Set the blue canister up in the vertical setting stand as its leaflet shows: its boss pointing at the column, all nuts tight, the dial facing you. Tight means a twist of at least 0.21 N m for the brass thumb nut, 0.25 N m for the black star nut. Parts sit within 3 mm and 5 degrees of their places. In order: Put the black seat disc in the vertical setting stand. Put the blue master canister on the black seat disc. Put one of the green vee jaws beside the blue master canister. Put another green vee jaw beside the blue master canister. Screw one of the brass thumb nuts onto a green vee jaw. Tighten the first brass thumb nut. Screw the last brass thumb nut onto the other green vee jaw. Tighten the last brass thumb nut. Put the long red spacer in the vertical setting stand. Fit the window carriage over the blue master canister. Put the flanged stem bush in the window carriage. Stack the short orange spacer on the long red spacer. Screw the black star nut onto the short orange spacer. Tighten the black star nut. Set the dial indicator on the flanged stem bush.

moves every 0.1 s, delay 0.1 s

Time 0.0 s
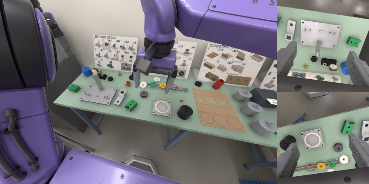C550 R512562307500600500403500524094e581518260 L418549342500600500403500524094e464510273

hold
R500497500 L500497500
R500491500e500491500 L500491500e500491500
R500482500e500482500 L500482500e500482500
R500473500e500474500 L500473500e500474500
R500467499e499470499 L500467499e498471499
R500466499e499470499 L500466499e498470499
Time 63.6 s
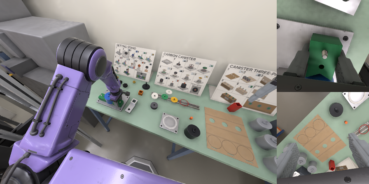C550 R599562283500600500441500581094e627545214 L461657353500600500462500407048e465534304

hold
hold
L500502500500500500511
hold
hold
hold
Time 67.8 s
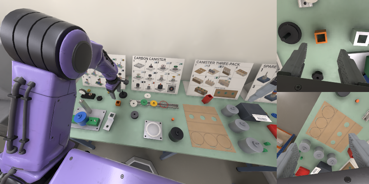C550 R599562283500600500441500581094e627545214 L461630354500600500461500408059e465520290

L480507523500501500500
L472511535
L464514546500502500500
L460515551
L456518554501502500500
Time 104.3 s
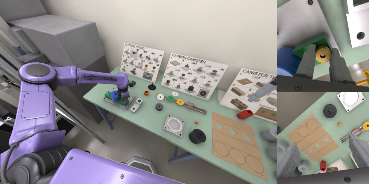C550 R599562283500600500441500581094e627545214 L475649354500600500541500409029e411557313

hold
hold
hold
L499499499500500500510
hold
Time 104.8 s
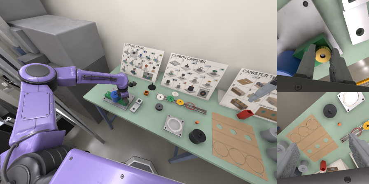C550 R599562283500600500441500581094e627545214 L475649354500600500535500406029e411557313

hold
hold
L501501500500492500500
L501501500500479500500
L500500500500462500500
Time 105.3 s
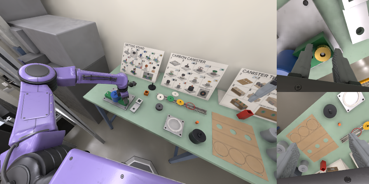C550 R599562283500600500441500581094e627545214 L475649354500600500536500407039e411557313

L500499500500446499500e507488500
L500499500500436500500
L500500500500430500500
L500500500500428500500e513483499
L500500500500427500500
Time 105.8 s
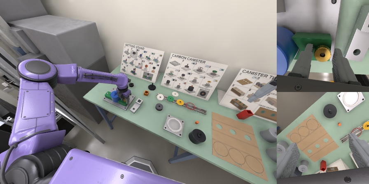C550 R599562283500600500441500581094e627545214 L475649354500600500583500444039e415553314

L500500500500427500500
L500499500500427500500
L500499500500427500500
L500499500500426500500e522480496
L500499500500426500500
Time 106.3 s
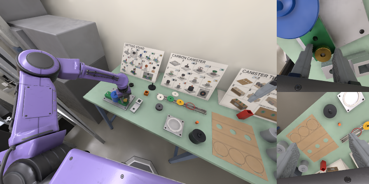C550 R599562283500600500441500581094e627545214 L475649354500600500587500550039e422544313

L500500501499427500500
L499500501499427500500
L499500500500427500500
L500499500500427500500
L500499500500427500500
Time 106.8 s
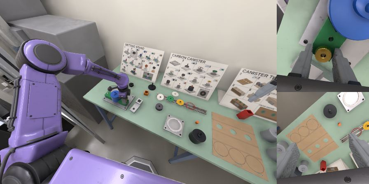C550 R599562283500600500441500581094e627545214 L475649354500600500503500600039e432536311

L500499500500427500500e530487493
L500499501500427500500
L500500501500427500500
L500500500500427500500
L500500500500427500500
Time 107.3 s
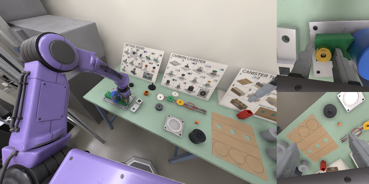C550 R599562283500600500441500581094e627545214 L475649354500600500416500555039e445531308

L500499500500427500500
L500499500500432500500
L500500500500440499500
L500500500500456499500
L499500500500474500500
